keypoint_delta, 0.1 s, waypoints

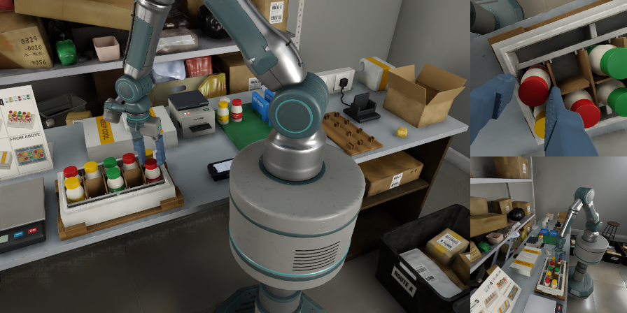R -276 657 901, -3 100 0, -98 -3 19, 45. Base. Camera 790, 1 58 81, 100 -1 0

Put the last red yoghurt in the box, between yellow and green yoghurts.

R500477501504499501504501501 B500500500
